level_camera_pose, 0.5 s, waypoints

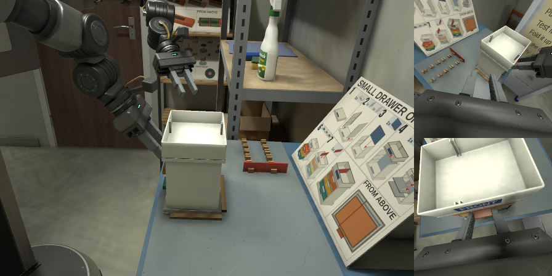R -91 344 607, 61 79 0, 0 0 -100, 39. L -42 267 794, 44 58 -68, -84 1 -54, 28. Base. Camera 1332, 2 46 89, 100 -4 0
R477586402561579500500500400039 L489567448544558432416501446028 B500500500

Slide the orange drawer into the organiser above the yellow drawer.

R478586402560580500500501400056
